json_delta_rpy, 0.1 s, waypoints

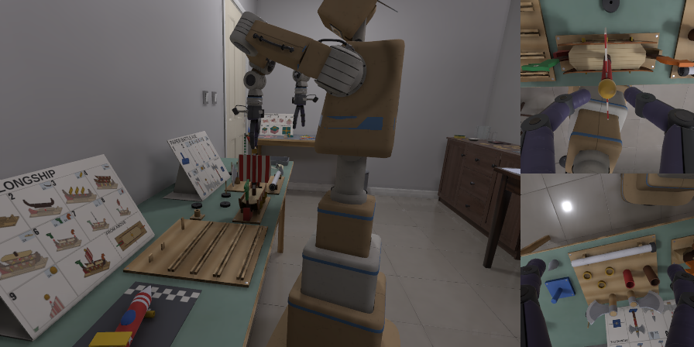R 307 -352 314, 0 0 -100, 0 100 0, 126, tips 0 -74 146, 0 74 147. L 368 32 262, 0 0 -100, 28 -96 0, 35, tips 0 26 146, 0 -26 146. Base. Camera -105 1007 423, 40 -88 -25, -91 -42 2

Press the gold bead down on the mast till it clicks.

{"right": {"position": {"x": -0.2, "y": 0.3, "z": 0.0}, "rotation": {"roll": 0.0, "pitch": 0.2, "yaw": 0.0}, "index": {"index_x": 0.0, "index_y": -0.1, "index_z": 0.0}}, "left": {"position": {"x": -8.2, "y": 39.5, "z": 23.9}, "rotation": {"roll": 0.2, "pitch": -0.4, "yaw": 0.2}, "grip": 0.29, "thumb": {"thumb_x": 0.0, "thumb_y": 0.7, "thumb_z": 0.0}, "index": {"index_x": 0.0, "index_y": -0.6, "index_z": 0.0}}, "base": {"forward": 0.0, "left": -0.1, "turn_left": 0.0}}
